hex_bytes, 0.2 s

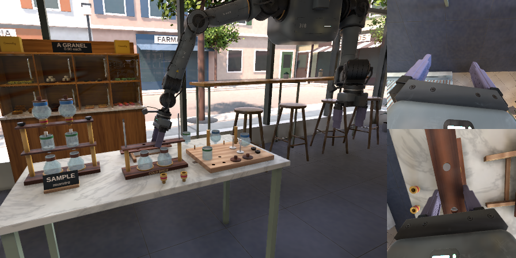R -181 328 1021, -28 95 -14, -43 0 90, 53. L 601 214 865, 0 100 0, 98 0 21, 94. Base. Camera 1181, 0 25 97, 100 2 0

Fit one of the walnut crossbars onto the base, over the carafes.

8008008008008008004E2800800800800800800000800800800
